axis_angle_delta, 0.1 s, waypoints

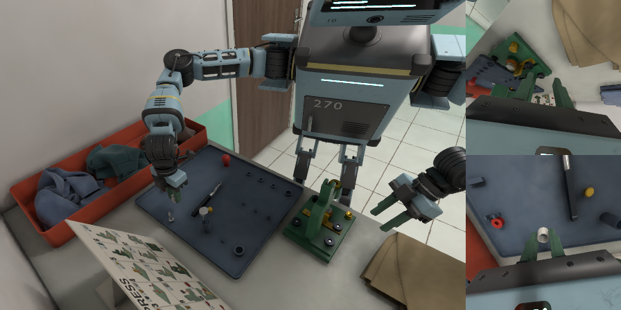R 508 -470 63, 0 -1 -100, 28 96 -1, 22. L 454 130 124, 23 -52 -82, 91 41 0, 40. Base. Camera 961 -68 701, -71 -29 -64, -34 94 -5

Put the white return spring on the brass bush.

right position: -0.9 4.5 1.5; rotation: 0.06 0.11 -0.99 2.1; gripper: 0.0
left position: 0.0 0.0 0.0
base: 0.0 0.0 0.0
